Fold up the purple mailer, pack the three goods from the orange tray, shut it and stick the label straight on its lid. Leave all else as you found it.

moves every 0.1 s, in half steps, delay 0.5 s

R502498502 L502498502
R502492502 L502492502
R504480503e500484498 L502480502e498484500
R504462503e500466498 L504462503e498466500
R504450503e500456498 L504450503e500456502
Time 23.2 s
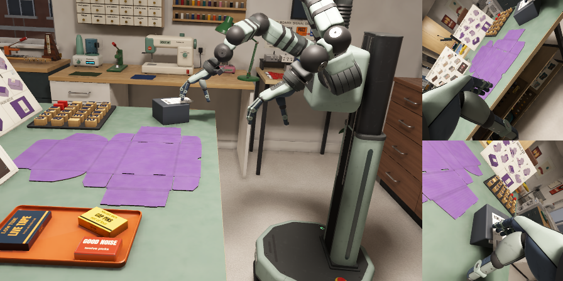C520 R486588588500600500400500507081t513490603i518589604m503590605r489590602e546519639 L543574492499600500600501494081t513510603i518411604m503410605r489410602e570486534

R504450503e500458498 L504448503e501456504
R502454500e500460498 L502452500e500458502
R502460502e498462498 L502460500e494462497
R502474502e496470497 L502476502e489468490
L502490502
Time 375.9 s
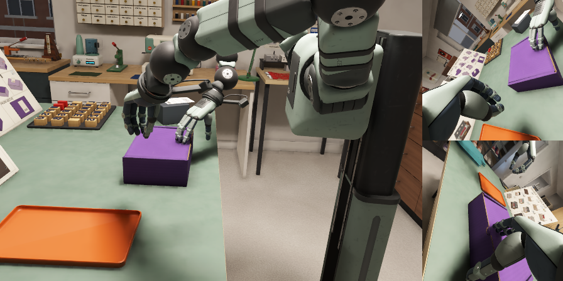C520 R493593495487599492433486427081t513489603i517589604m504590605r490590602e520485548 L469564430490599511564515425007t513471605i517451606m503452605r489450602e542494369

hold
hold
hold
hold
Rm501501501
hold
hold
hold
hold
Rm500501501
hold
hold
hold
Rm501501501
hold
hold
hold
hold
hold
hold
hold
hold
hold
Rm501501500
hold
hold
hold
hold
hold
hold
hold
Rm502501501
hold
hold
hold
Rm501501501
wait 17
Rm500500501
hold
hold
hold
hold
Rm501501501
hold
hold
hold
hold
hold
hold
hold
hold
hold
Rm502501500
hold
hold
hold
hold
Rm501500501
hold
hold
hold
hold
hold
hold
Rm501500502
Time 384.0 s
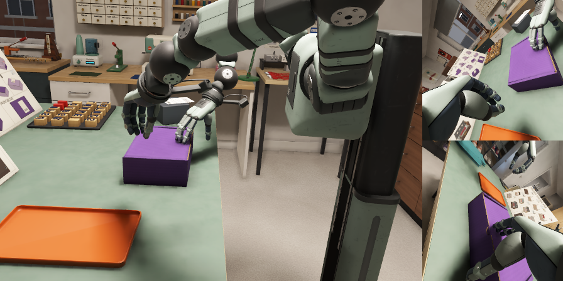C520 R493593495487599492433486427081t513489603i517589604m503590606r490590602e520485548 L469564430490599511564515425007t513471605i517451606m503452605r489450602e542494369

hold
hold
hold
hold
hold
hold
Rm501501500
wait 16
Rm500500501
hold
hold
hold
hold
hold
hold
Rm501500500
hold
hold
hold
Rm501500501
hold
Rm502500502
hold
hold
hold
hold
hold
hold
Rm501500501
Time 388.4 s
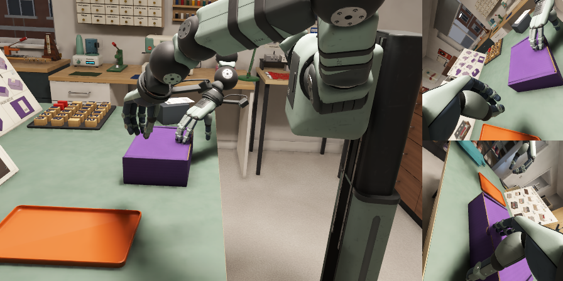C520 R493593495487599492433486427081t513489603i517589604m503590605r490590602e520485548 L469564430491599511564514425007t513471605i517451606m503452605r489450602e542494369

hold
hold
hold
hold
hold
hold
hold
hold
Rm501500500
hold
hold
hold
hold
hold
Rm501500501
hold
hold
Rm501499502
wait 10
Rm501500500
hold
hold
hold
hold
hold
hold
Rm501500501
hold
Rm501500502
hold
hold
hold
hold
hold
hold
hold
hold
Rm501500500
R502508500t500504501i500496501m500499500r500499500
R495476505502500498500t500510501i500493501m500496499r500496500
R486430514498500500500t500513501i500490501m500492500r500493500
R461418535487502508500t500513501i500490500m500490500r500490500 L504498501
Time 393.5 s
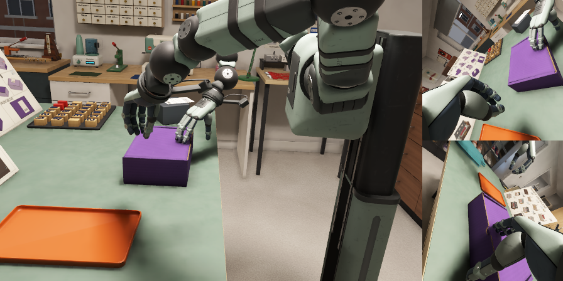C520 R493593495487599492433486427081t513489603i517589604m503590606r490590602e520485548 L469564430491599511564515425007t513471605i517451606m503452605r489450602e542494369

R433444560478502517500t500512500i500490500m500489500r500489500
R411472579471504520500t500511500i500489500m500489500r500489500
R402484586469504522500t500512500i500489500m500488500r500489500
R406486586469504524500t500510500i500488500m500488500r500489500
R413486589469504524500t500504500i500495500m500488500r500489500
R430484598471504522500t500503500i500495500m500495500r500495500
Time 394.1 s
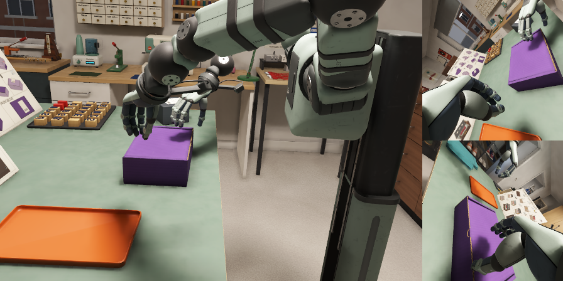C520 R485580501481597484433476430061t513504605i517576605m503580605r490580603e530482561 L469564429490599511564515425007t513471605i517451606m503452605r489450602e543494369

R447486610471506522500t500502500m500495500r500495500
R462488620473506521500t500505499i500496499m500500499
R475492626475504519500t500499500i501500500m500499500r500499500
R483490627478502517500t500499500i501500500r500499500
R487490625478504517500t500507499i500496500m500497500
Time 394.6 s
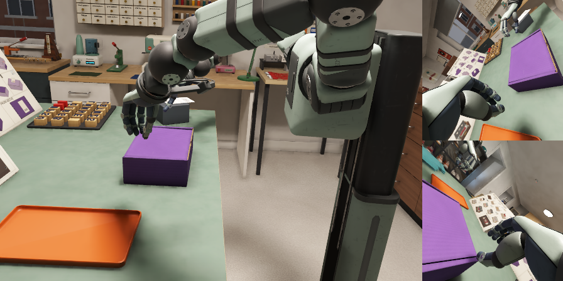C520 R461576524462584460439445443035t513516604i517563605m503563605r490564603e533502586 L468564430491599511564515425007t513471605i517451606m503452605r489450602e543494369

R488490619478504515500t500501500i500500501m500499500
R487492615478504515500t500499500i500501500
R489492599482504514500t500497500i500502500
R494496574487502510500t500498500
R495494552491502507500
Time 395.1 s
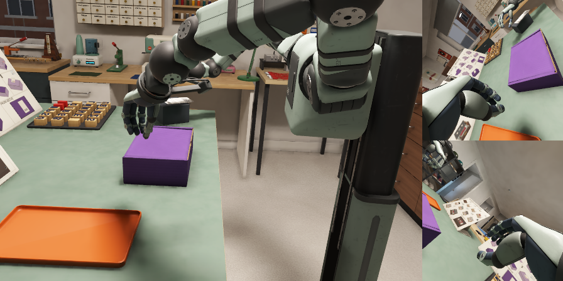C520 R453573556448565445448424460030t513518604i518560605m503561605r490562603e541521598 L469564430491599511564514425007t513471605i517451606m503452605r489450602e543494369

R494494544491502507500
R494494542491502507500
R497500540493502505500
R500500526496502503500
hold
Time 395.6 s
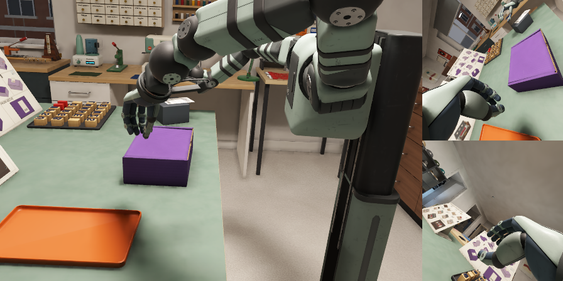C520 R450571580441551438456415472030t513518604i518560605m503561605r490561603e539540599 L468564430491599511564514425007t513471605i517451606m503452605r489450602e543494369

R504496499
hold
B499499500
B493495500
B482488500
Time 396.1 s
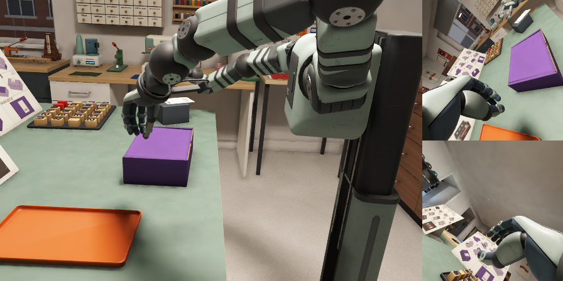C520 R449571588438546436459412477030t513518604i518560605m503561605r490561603e535554594 L468564430491599511564514425007t513471605i517451606m503452605r489450602e543494369

B470480500
B460472500
B453467500
B449465500
B449466500
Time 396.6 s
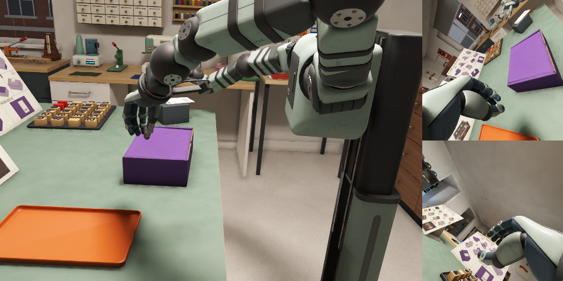C520 R451571589438546436459412477030t513518604i518560605m503561605r490561603e539554596 L471565431491599511564514425007t513471605i517451606m503452605r489450602e546494371

B453468500
B460472499
B469478499
B480487500
hold
